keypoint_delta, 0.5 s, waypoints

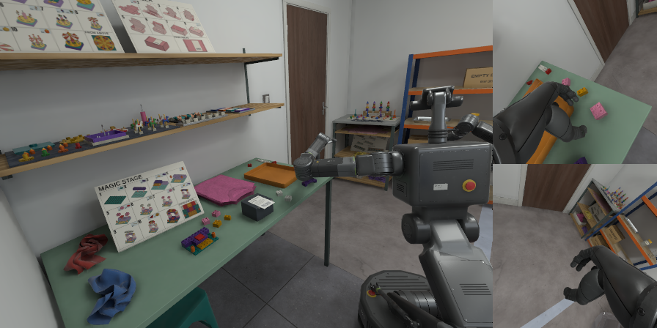R 1099 515 1309, 0 100 0, 8 0 100, 44, tips 15 17 125, 24 76 125, 6 76 125, -10 40 66, -21 39 60. L 389 574 1452, 0 100 0, 34 0 -94, 52, tips 15 -13 124, 24 -81 126, 6 -80 126, -10 -40 66, -22 -39 60. Base. Camera 648, -3 34 94, 100 9 0

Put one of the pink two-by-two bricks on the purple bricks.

R500499499499501496500501505t500500500i500500500m500500500r500501499l500500500 L528530516500500495500500505t500499500i500501500m500499500r500500500l500500499 B500500500
